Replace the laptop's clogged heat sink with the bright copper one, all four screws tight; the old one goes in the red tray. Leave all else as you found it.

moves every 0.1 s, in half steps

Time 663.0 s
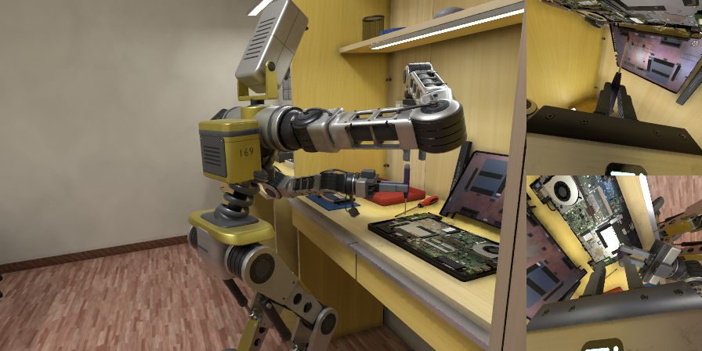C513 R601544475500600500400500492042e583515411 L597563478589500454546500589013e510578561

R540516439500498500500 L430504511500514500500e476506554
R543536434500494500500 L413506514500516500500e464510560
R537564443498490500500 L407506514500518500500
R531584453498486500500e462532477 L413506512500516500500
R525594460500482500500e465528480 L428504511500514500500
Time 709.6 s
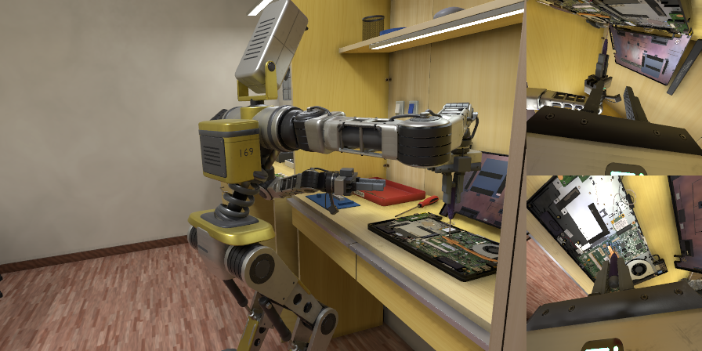C513 R618569459500600500600500493013e573521403 L584563485590500457543500590036e502581571

R500506500502570500500
R500506500500526502500
R500502500
R500496500500494500500
R498496500502452500500
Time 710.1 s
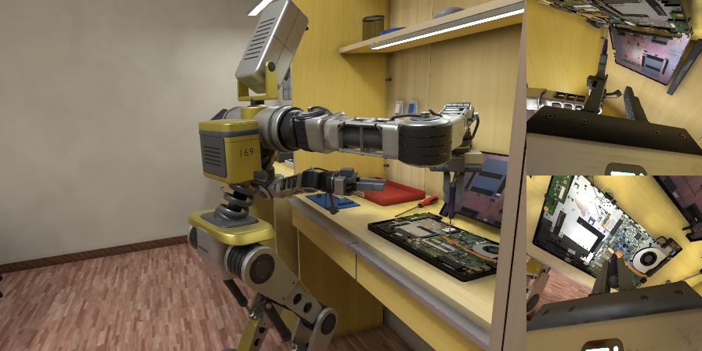C513 R618569459500600500594500465013e573521403 L585563485590500457543500590036e502581571

R498498500500408500500
R500500500500388500500
R500500500500382500500
R498500500500382500500
R498500498500382500500e498506500 Le500498500
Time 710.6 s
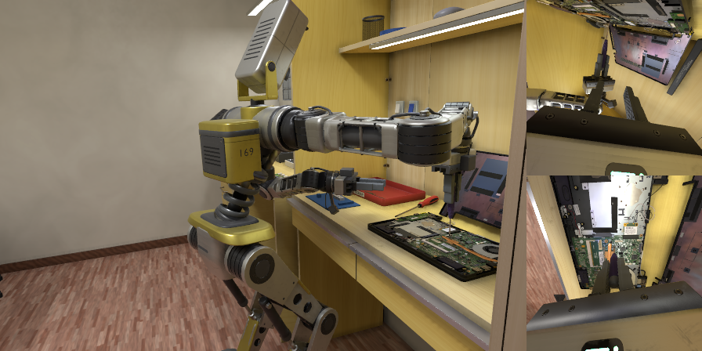C513 R618569459500600500580500561013e573520403 L585563485590500457543500590036e502581571

R500500498500382500500
R500500500500382500500
R498500500500382500500
R500500498500382500500
R500500498500382500500
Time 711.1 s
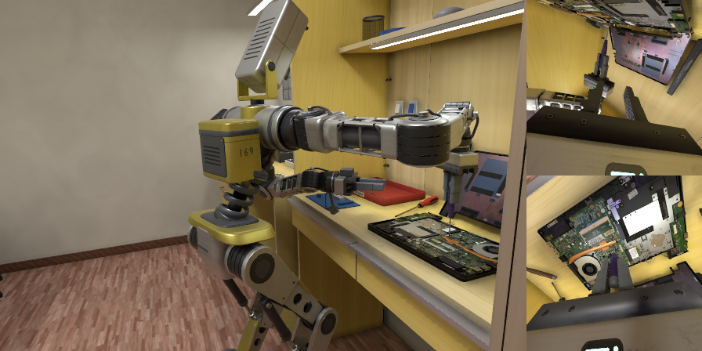C513 R618569458500600500480500598013e572520402 L585563485590500457543500590036e502581571

R500500500498382500500e500504502
R502500500498382500500 Le495504497
R502500498500382500500
R500500498500382500500
R500500500500382500500e498506502
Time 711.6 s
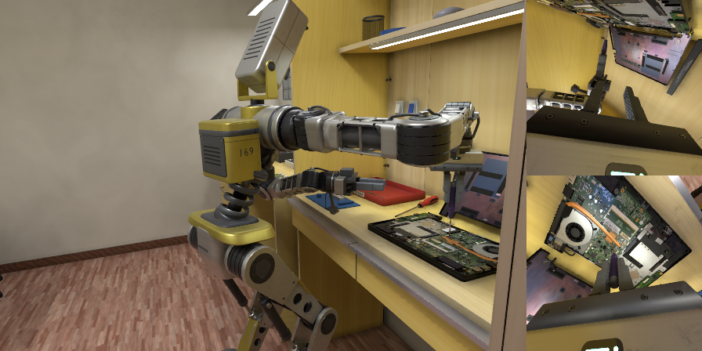C513 R618569458500600500403500524013e572520402 L585563485590500457543500590036e502582570

R502500500500382500500
R502500500500382500500
R500500502500382500500
R502500502500382500500
R502500500500382500500
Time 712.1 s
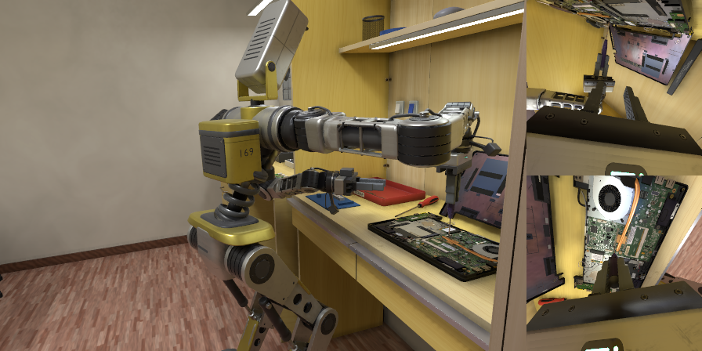C513 R618569458500600500428500431013e573520403 L585563485590500457543500590036e502582570

R500500500500382500500
R500500500500382500500e500506500 Le500498500
R500498502500382500500
R500498502500382500500
R500502502500390500500
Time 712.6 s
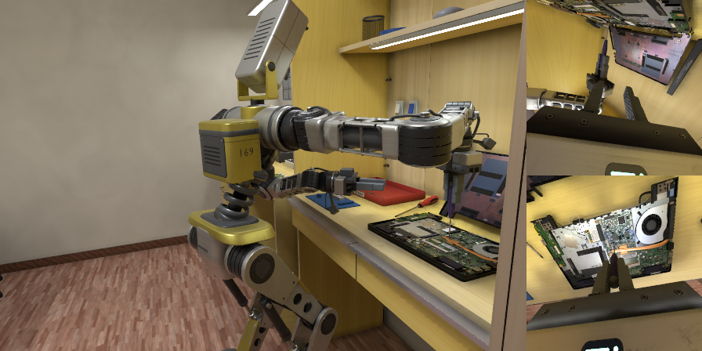C513 R618569458500600500542500409013e573521403 L585563485590500457543500590036e502582570

R500506500500432500500
R500510500500476500500
R500508500
hold
hold
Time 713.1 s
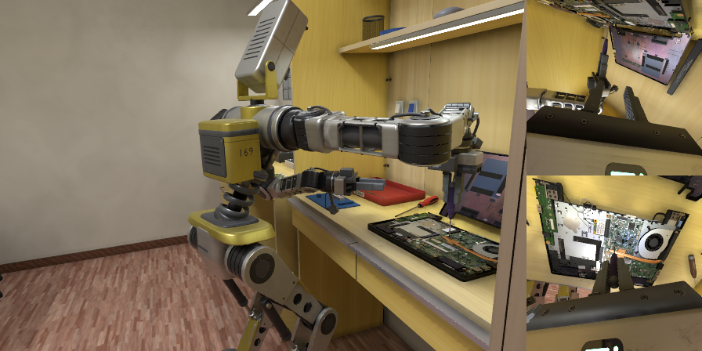C513 R618569458500600499567500426013e573520403 L584563485590500457543500590036e502582570

R500508498502552500500
R500508498502602500500
R500508498500618500500
R500508500500620500500e498506500
R500508500500620500500e498506502
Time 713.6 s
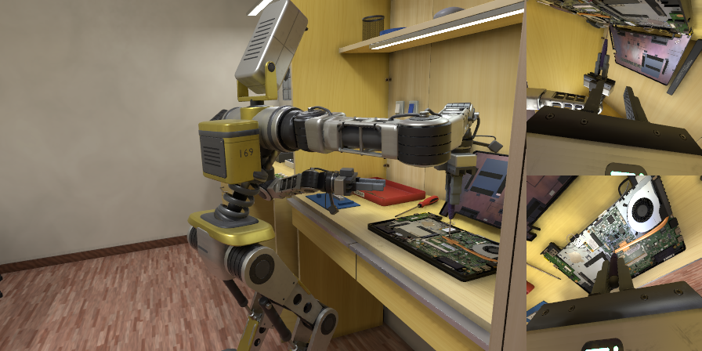C513 R618569458500600500492500400013e573521403 L584563485590500457543500590036e502582571

R500508500500620500500e498502502
R498508498500620500500e496502499
R498508498502620500500
R498508498502620500500
R500506500500622500500
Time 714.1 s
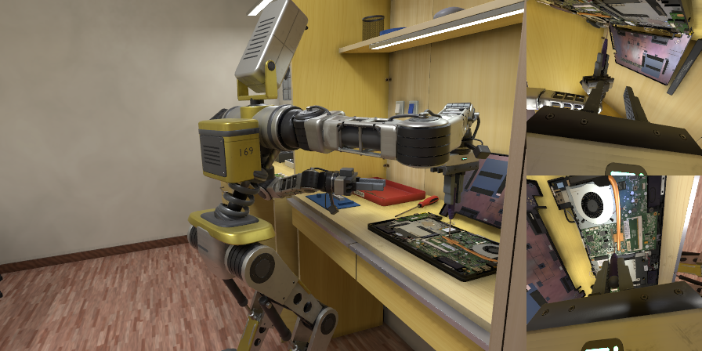C513 R618569458500600500403500474013e572521402 L584563485590500457543500590036e502581570

R500506500500622500500
R500506500500620500500
R498506500500620500500
R498506500500620500500e496506501
R500506500500620500500
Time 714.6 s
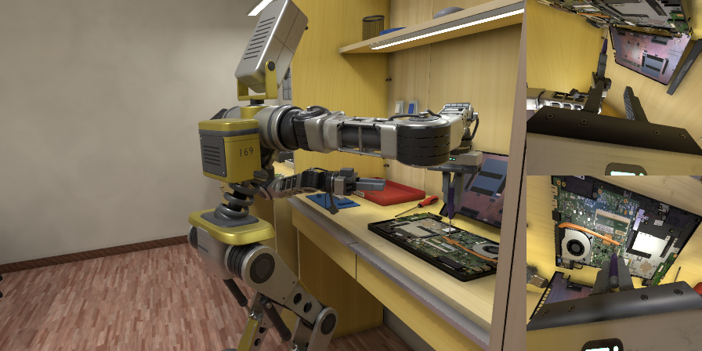C513 R618569458500600500426501568013e572521402 L584563485590500457543500590036e502581570

R500506500500622500500
R500506500500622500500
R500506500500620500500
R500506500500620500500
R500506500500620500500e498506502
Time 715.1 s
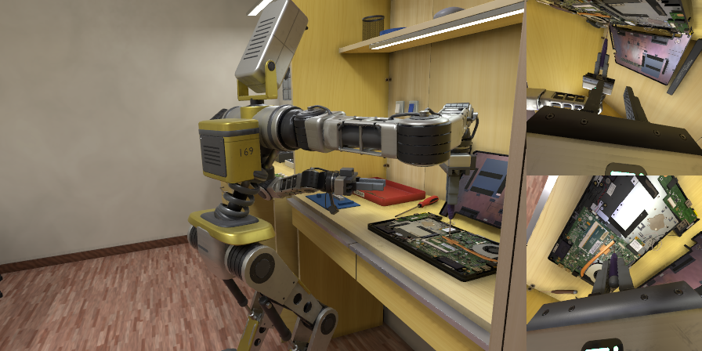C513 R618569458500600500540500592013e573520403 L584563485590500457543500590036e502581570

R500506500500620500500
R500506500500622500500
R500506500500622500500
R502506500500620500500
R502506500502620500500
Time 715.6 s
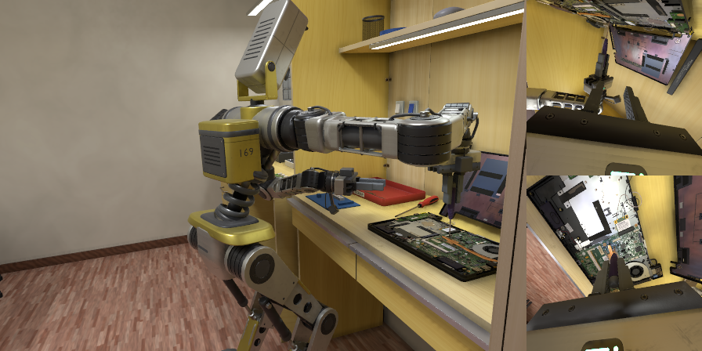C513 R618569459500600500600500504013e573520403 L584563485590500457543500590036e502582570

R500506500502612500500
R500506500500572500500
hold
R500500500
R500496500502494500500
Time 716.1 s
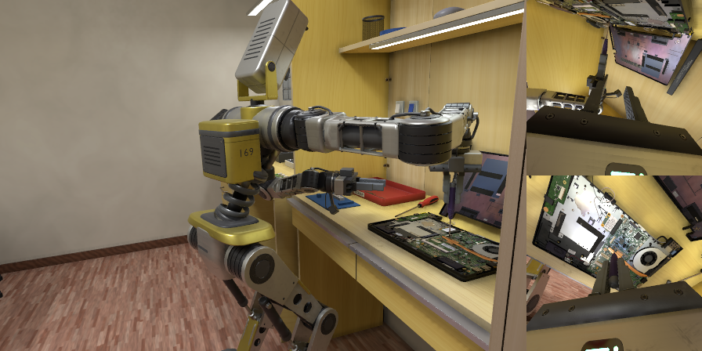C513 R618569459500600500593500463013e573520403 L585563485590500457543500590036e502582570

R500496500502452500500e498506500 Le500498500
R498496500500408500500
R498500500500388500500
R498502500500382500500
R500500500500382500500
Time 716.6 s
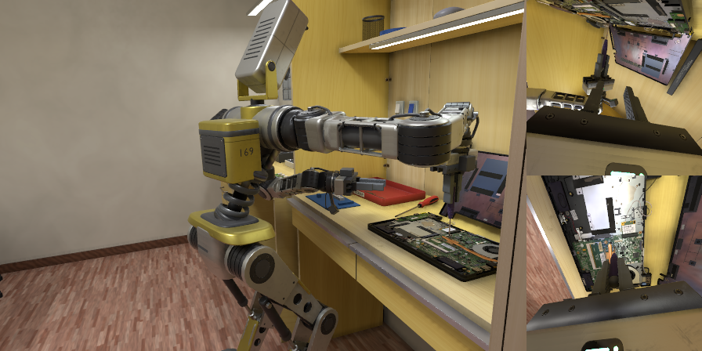C513 R618569459500600500591500541013e573520403 L585563485590500457543500590036e502581571

R500498498500382500500
R500500498500382500500e498504502
R500500498500382500500
R500500500500382500500
R498500500500382500500
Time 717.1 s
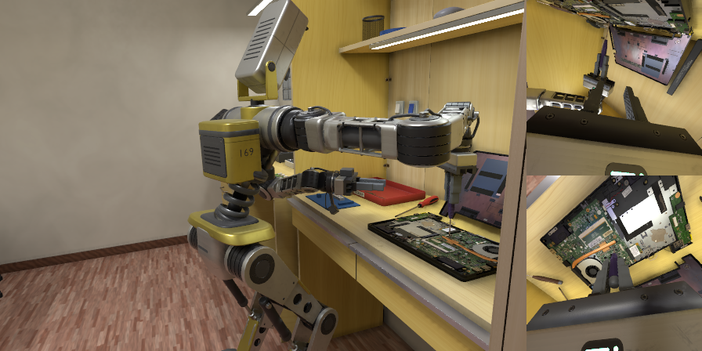C513 R618569458500600500491500600013e572521402 L585563485590500457543500590036e502582571

R500500500500382500500
R500500498500382500500e498504502
R500500498500382500500
R500500498500382498500
R502500500500382498500
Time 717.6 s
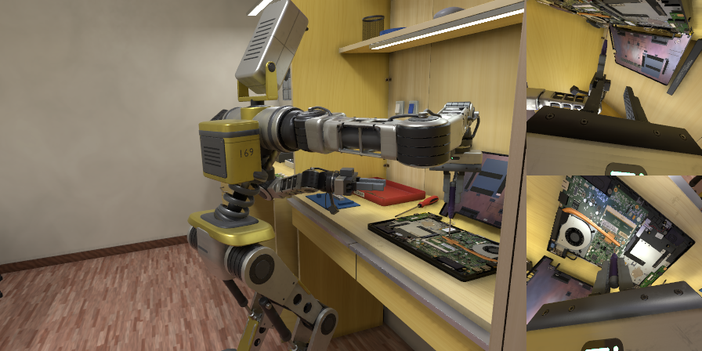C513 R618569458500600500411500545013e572521402 L585563485590500457543500590036e502582571

R502500500500382500500
R502500500500382500500
R500500500498382500500e502506502 Le500498500
R500500500498382500500
R502500502500382500500
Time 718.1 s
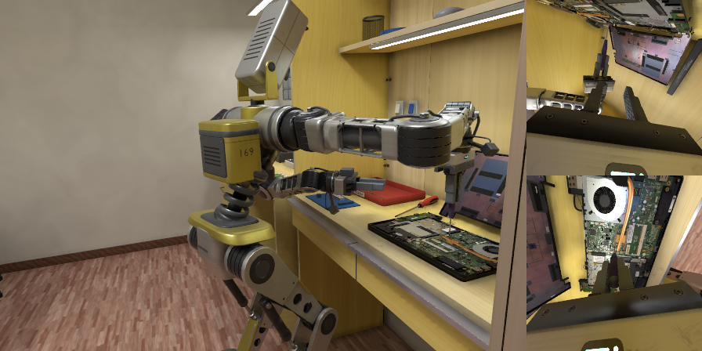C513 R618569458500600500428500431013e573521403 L585563485590500457543500590036e502581571

R502502502500382500500
R502500502500382500500
R500500500500382500500
R500498500502382500500
R498500500500382500500e500506500 Le500498500
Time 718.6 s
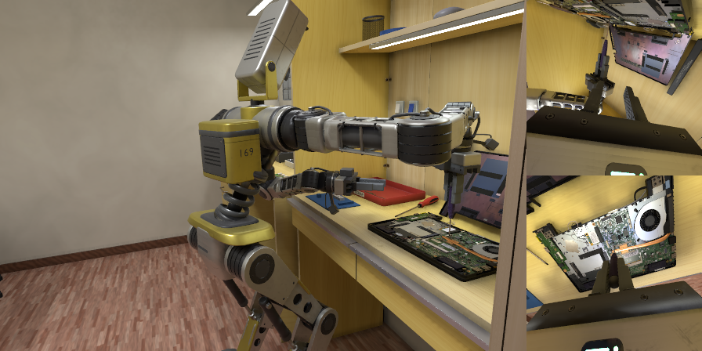C513 R618569458500600500531500405013e573520403 L585563485590500457543500590036e502582571

R500500500500390500500
R500506502500432500500
R500510502500476500500
R500508500
hold
hold
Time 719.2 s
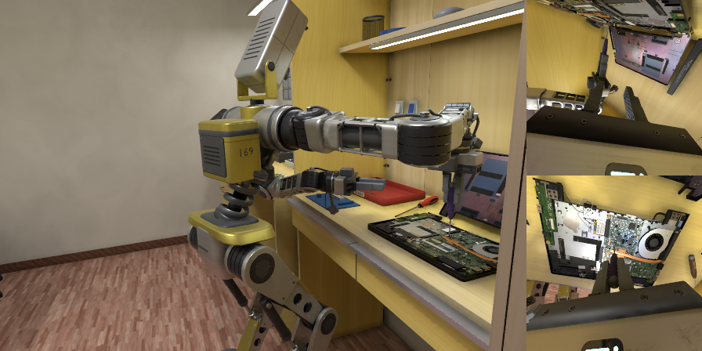C513 R618569458500600500567500426013e573521403 L584563485590500457543500590036e502581571

R500506500500552500500
R502508498500602500500
R502508498502618500500
R500508498500620500500
R500506500500620500500
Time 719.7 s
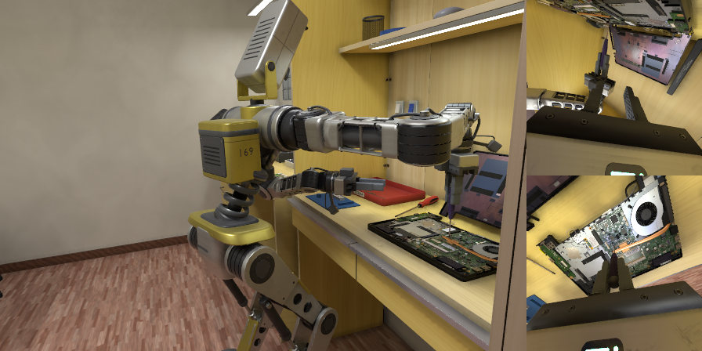C513 R618569458500600500492500400013e573520403 L584563485590500457543500590036e502581571

R500506498500620500500e498506500 Le500498500
R500508498500620500500
R500506498500620500500
R500506500500622500500
R500506500500622500500
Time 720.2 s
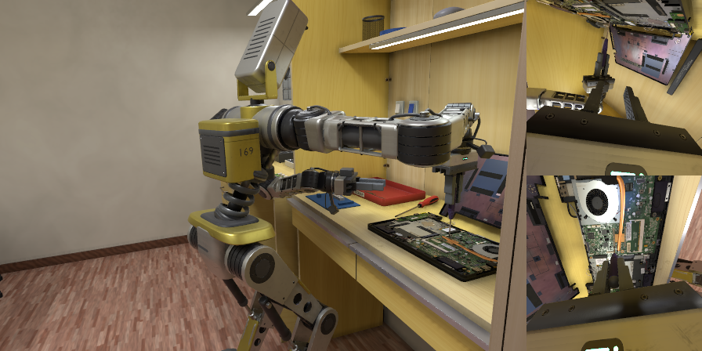C513 R618569458500600500407500463013e573520403 L584563485590500457543500590036e502581571

R500506500500620500500
R500506500500620500500e494506499
R498506500500620498500
R498506500500620498500
R500506500500622500500
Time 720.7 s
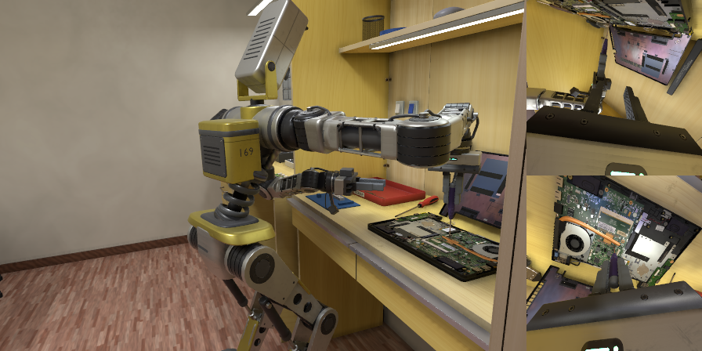C513 R618569458500600500419501559013e572521402 L584563485590500457543500590036e502581571

R500506500502622500500
R500506500500620500500
R500506500500620500500e498504502
R500506500500620500500
R500506500500622500500
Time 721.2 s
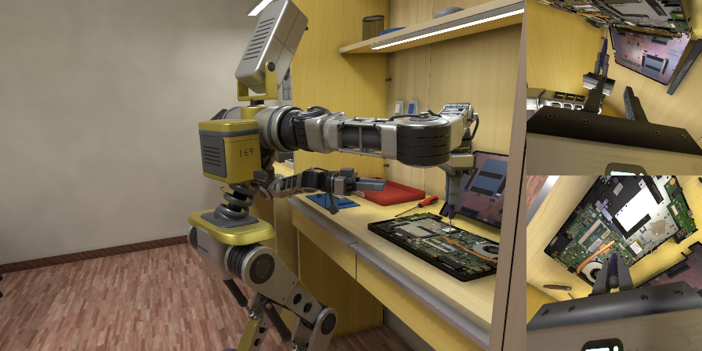C513 R618569458500600500518500598013e573521403 L584563485590500457543500590036e502581571

R500506500500622500500
R500506500500620500500
R502506500500620500500
R502506500500620500500e500506500 Le500498500
R502506500500620500500
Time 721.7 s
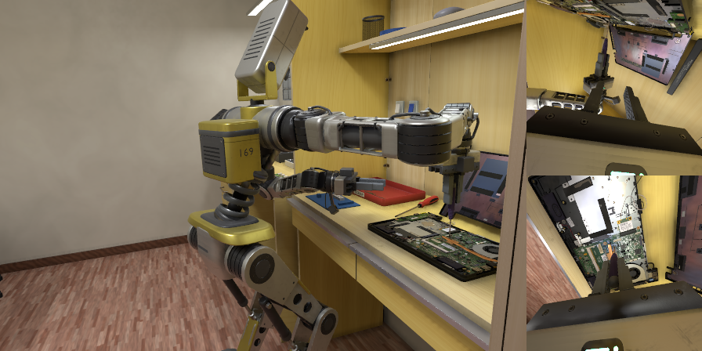C513 R618569458500600500599500515013e573521403 L584563485590500457543500590036e502581571

R500506500500614500500
R500506500500572498500
hold
R500500500502506500500
R500496500502494500500
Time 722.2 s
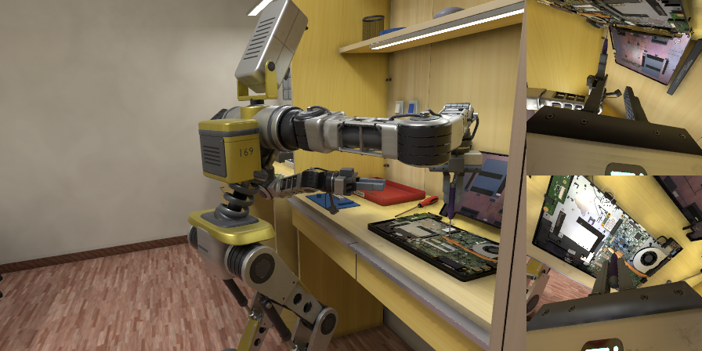C513 R618569458500600500593500463013e573521403 L584563485590500457543500590036e502581571

R500496500500452500500
R500498500498408500500
R500500500500388500500
R500498500500382500500
R498500500500382500500e500506500 Le498500500
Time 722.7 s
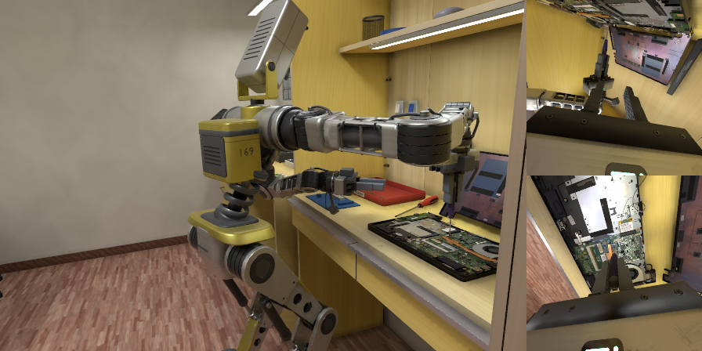C513 R618569458500600500591500541013e573520403 L585563485590500457543500590036e502581571

R498500500500382500500
R500500498500382500500
R500500498500382500500
R500500500500382500500
R500500500500382500500
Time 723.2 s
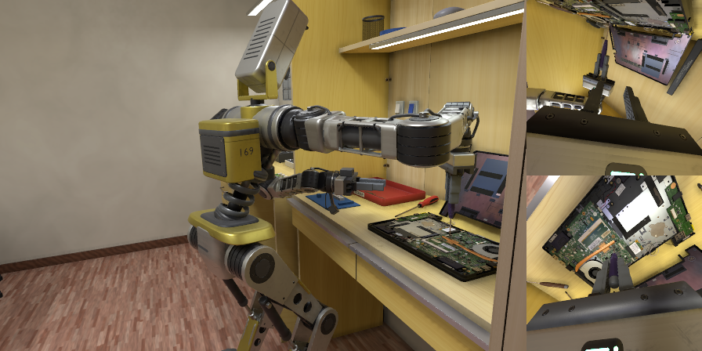C513 R618569458500600500502500600013e572520402 L585563485590500457543500590036e502581571

R500500498500382500500e498506502
R500500498498382500500
R500500498498382500500
R500500500500382500500
R502500500500382500500
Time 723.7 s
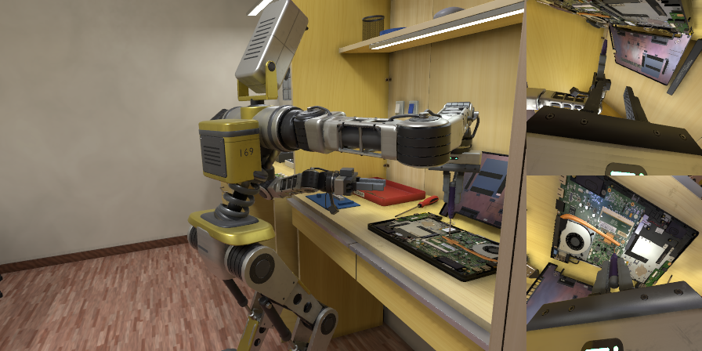C513 R618569458500600500411500545013e572521402 L585563485590500457543500590036e502581571

R502500500500382500500
R500500500500382500500
R500500500500382500500e500504502
R502500500500382500500 Le495502497
R502500500500382500500e500504502
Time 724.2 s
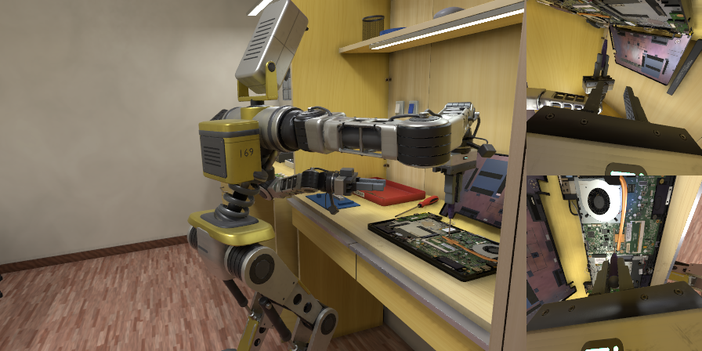C513 R618569458500600500420500439013e573521403 L585563485590500457543500590036e502582571

R500500500500382500500
R500500500500382500500
R500500502500382500500
R500500502500382500500
R500500502500382500500
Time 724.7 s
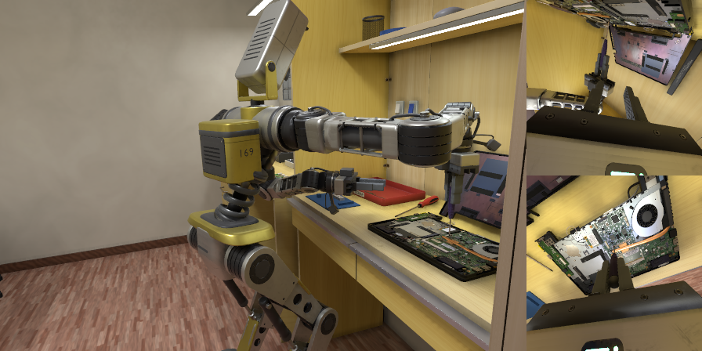C513 R618569458500600500520500402013e573520403 L585563485590500457543500590036e502582570

R500500502500390500500
R500506500500432500500
R500510500502476500500
hold
R500506500500500500500
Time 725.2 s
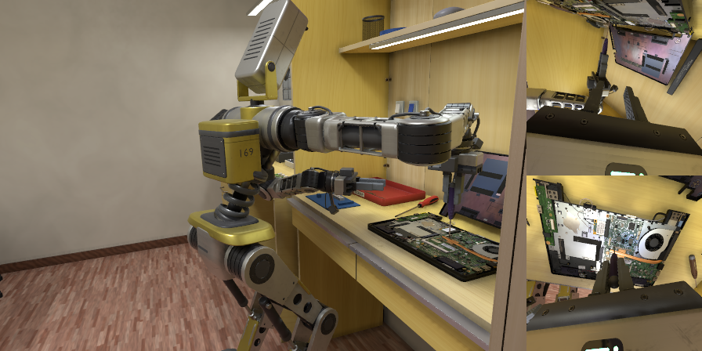C513 R618570458500600500567500426013e573520403 L584563485590500457543500590036e502582570

hold
hold
R500508498500552500500
R500508498500602500500
R500508498500618500500
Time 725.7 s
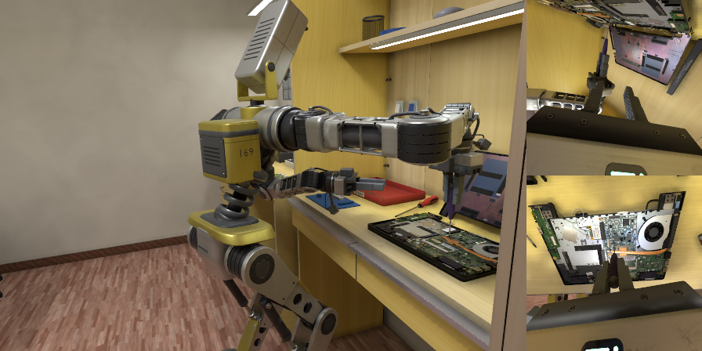C513 R618570458500600500536500407013e573520403 L584563485590500457543500590036e502582570

R500508498500620500500
R500508498500620500500
R500508498500620500500
R500508498500622500500e498504500
R500508498500622500500e497506497
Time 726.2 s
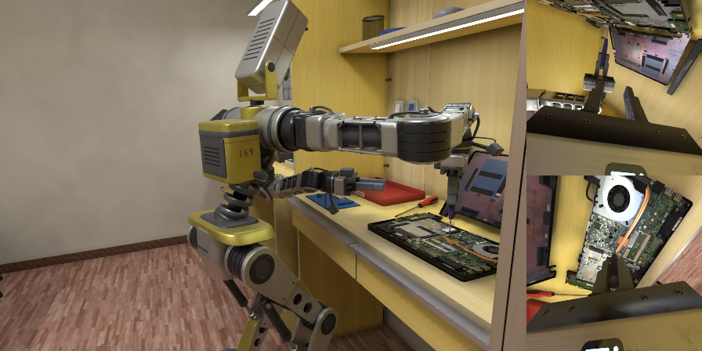C513 R618570458500600500432500427013e573520403 L584563485590500457543500590036e502582570

R500508498500620500500e497502497
R500508498500620500500e497500497
R498508498500622500500e497500497
R498508500500622500500e497500497
R500508500500620500500e498500500
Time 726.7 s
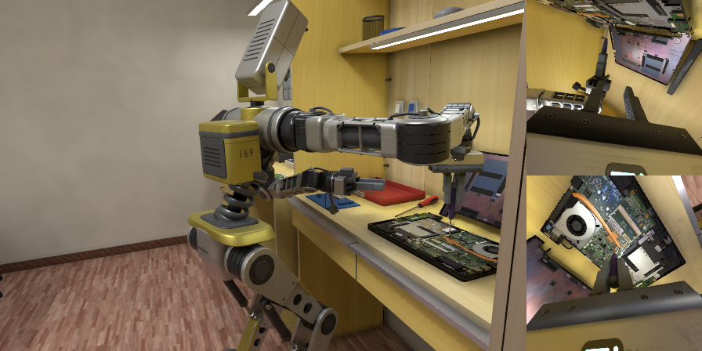C513 R618570458500600500402500519013e572520402 L584563485590500457543500590036e502582570

R500508500500620500500e498500500
R500508500500620500500e498500500
R500508500500620500500e498500500
R500508500500622500500e496500499
R500508500500622500500e500500502
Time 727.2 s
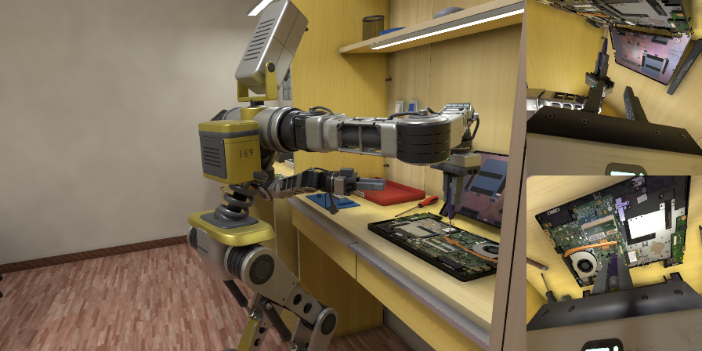C513 R618570458500600500474500596013e572520402 L584563485590500457543500590036e502582570

R500508500500622500500e500500502
R500508500500622500500e500500502
R500508500500620500500e500500502
R502508500500620500500e500500500
R502508500500622500500e500500500
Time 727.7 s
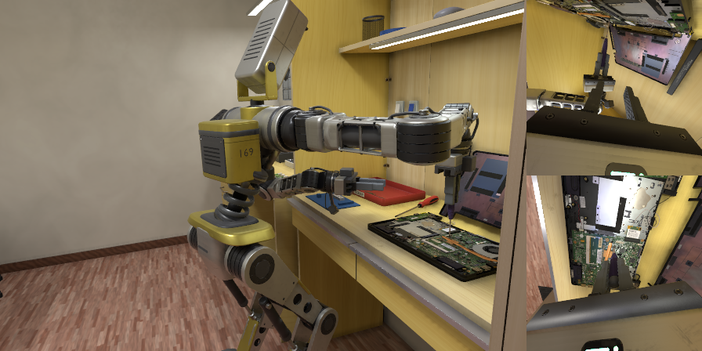C513 R618570458500600500582500557013e573520403 L584563485590500457543500590036e502582570

R502508500500622500500e500502502
R502508500500622500500e500502500
R502508500500614500500e500502500
R500508500500570500500
R500508498500526500500
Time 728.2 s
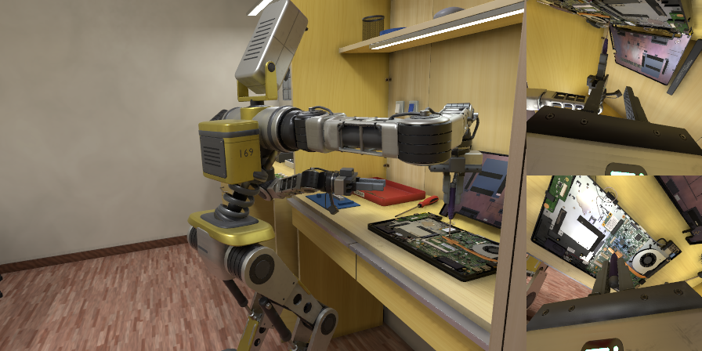C513 R618570459500600500594500465013e573520403 L584563485590500457543500590036e502582570

hold
hold
R500502500
R500496500500494500500
R500496500500452500500
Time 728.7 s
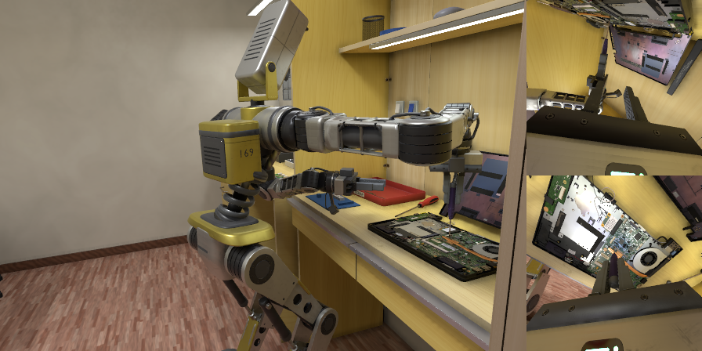C513 R618570459500600500593500463013e573520403 L585563485590500457543500590036e502582570

R498496500500406500500
R498500500500388500500
R500500500500384500500
R500500500500382500500
R498500498500382500500
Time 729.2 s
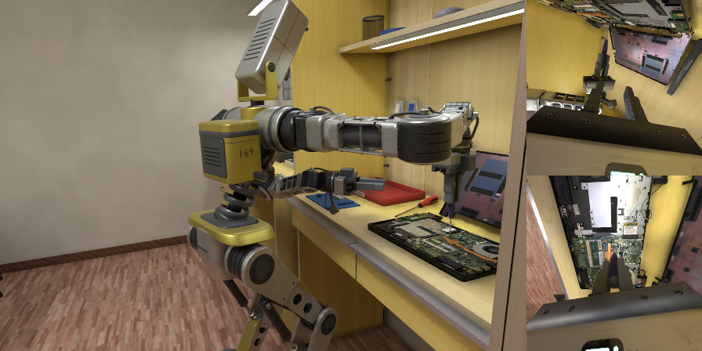C513 R618569459500600500580500560013e573519403 L585563485590500457543500590036e502582570

R498500498500382500500e498506500 Le500498500
R500500500500382500500
R500500500500382500500
R500502498498382502500
R500500498500382500500
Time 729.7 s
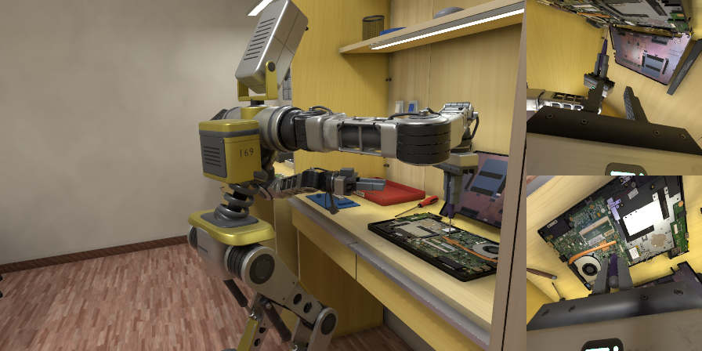C513 R618569458500600500480500598013e572520402 L585563485590500457543500590036e502582571

R500500498500390500500
R500506500500432500500
R500510502500484500500
R500508500500546500500
R500508500500594500500e500504500
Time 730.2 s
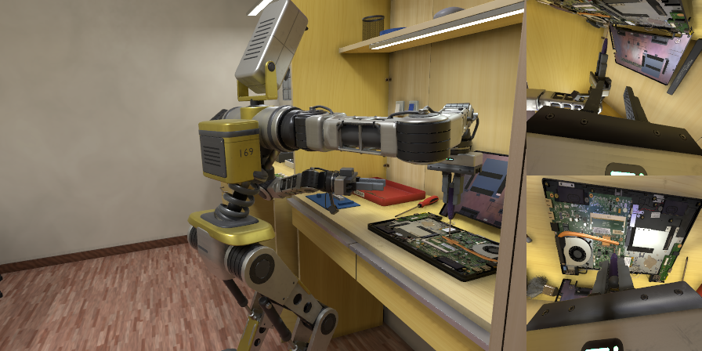C513 R618570458500600500445500584013e572519402 L584563485590500457543500590036e502582571

R500508500500616500500e500506500
R500508500500620500500e500502500
R502508500500620500500e500500500
R502508500500622500500e502500500
R502508500500622500500e500500500
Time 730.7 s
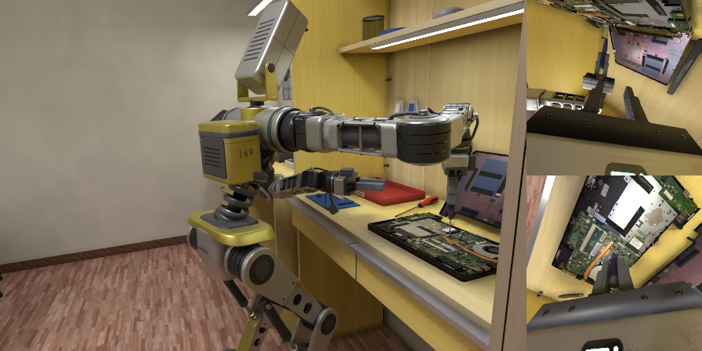C513 R618570458500600500550500587013e573520403 L584563485590500457543500590036e502582571

R500508500500622500500e500500500
R500508500500620500500e498500500
R500508500500620500500e500500500
R502508500500622500500e500500500
R502508500500614500500e500500500
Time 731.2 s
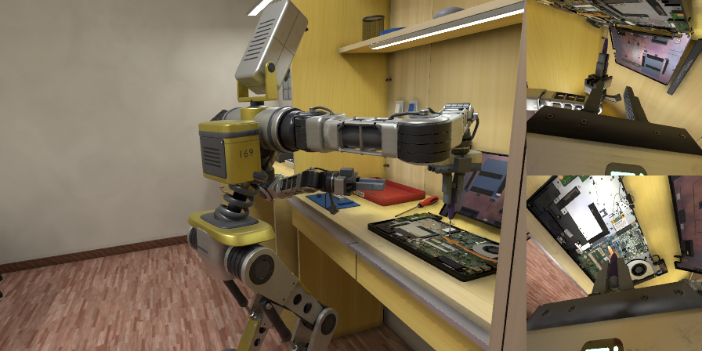C513 R618570459500600500600500493013e573520403 L584563485590500457543500590036e502582571

R500508498500572500500e498500500
Re498500498
hold
R500508500
hold
R500502500
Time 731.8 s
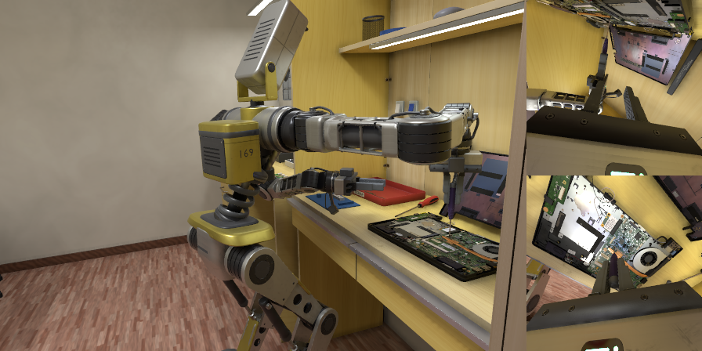C513 R618570459500600500593500463013e573520403 L584563485590500457543500590036e502582571

R500496500500498500500
R500488500500480500500
R498482502500460500500
R496476509500448500500
R489470524500442500500
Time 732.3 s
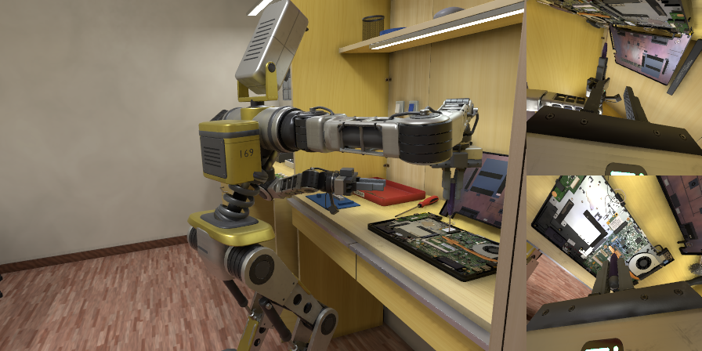C513 R618566459500600500599500488013e574520403 L585563485590500457543500590036e502582571

R477466548500440500500
R468468573500442500500
R459480593500442502500
R452494606500442502500e561484558
R451500610502442500500e563480569 Le494496499
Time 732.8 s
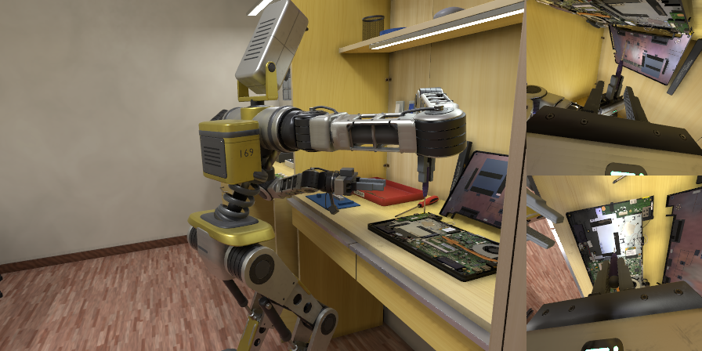C513 R608560480500600499590500544013e586517414 L585563485590500457543500590036e502582570

R451500610502442500500e562478581
R451502610502442500500
R451500610500442500500 L500498500
R451500610500442500500
R451500610502442500500
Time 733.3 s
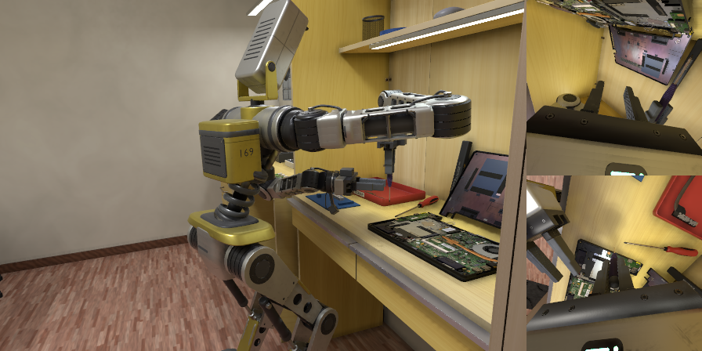C513 R595560511501600499553501585013e602513440 L585563485590500457543500590036e502582570

R451500610502442500500
R451500610502442500500e517490620
R451500610500442500500e506490622
R452500608500442500500e494492621
R451500610502440500500e482492619
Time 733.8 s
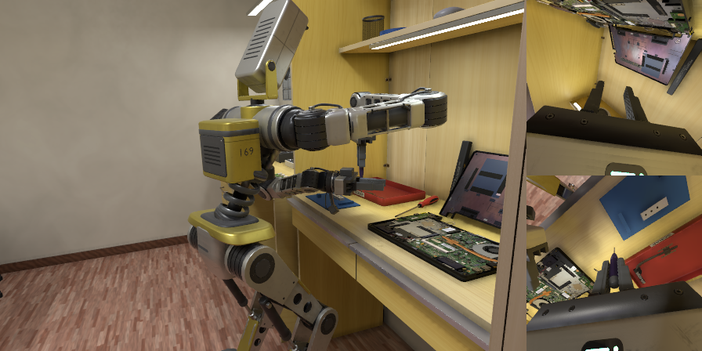C513 R583559539500600499505501600013e606510474 L585563485590500457543500590036e502582570

R452500608502440500500
R455506601502442500500
R459516591502442500500
R470530569502442500500
R482540545502442500500
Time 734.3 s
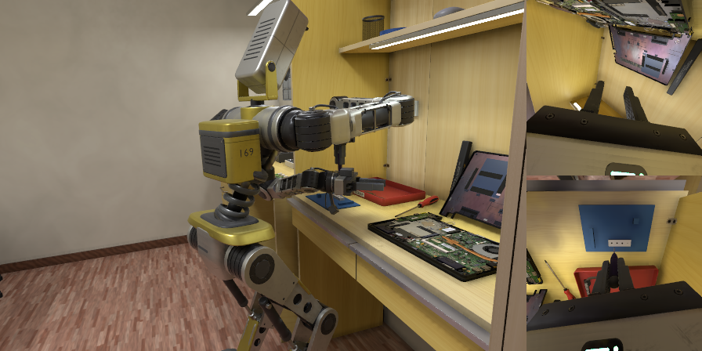C513 R570563567500600500445500584013e597512501 L584563485590500457543500590036e502582570

R492538527500442500500
R497528516500446498500
R496514507500466498500
hold
hold
